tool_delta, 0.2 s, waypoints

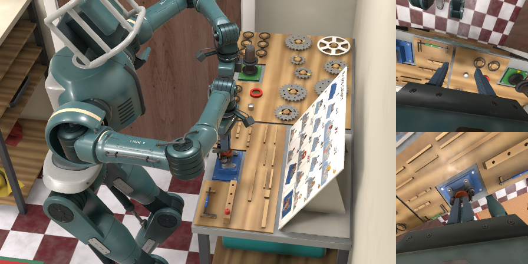R 15 1338 1424, 0 100 0, -43 0 -90, 6. L 31 1315 1663, 0 100 -1, 18 1 98, 61. Base. Camera 1428, -3 67 74, 100 5 0

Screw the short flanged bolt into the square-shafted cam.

R500500501500500504494 L500500500
